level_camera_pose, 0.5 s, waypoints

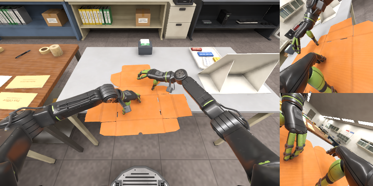R 38 526 521, -46 86 22, -78 -51 37, 96, tips 15 -12 123, 21 102 125, 4 107 125, -12 106 121, -28 104 102. L -45 567 372, 0 100 1, -72 1 -69, 96, tips 15 12 123, 21 -106 124, 4 -106 125, -13 -107 122, -28 -103 103. Base. Head 0 50. Camera 1364, 0 77 64, 100 0 0
R509631380454586522422449537096t500500500i500500500m500500500r500500500l500500500 L489642343500600501428501431096t500500500i500500500m500500500r500500500l500500500 B500500500 E500500

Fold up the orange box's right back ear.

R543621383436572526433431527096i500504498m500499500 L489643343498600508428504431096i500501500m500497500l500498500 E501500
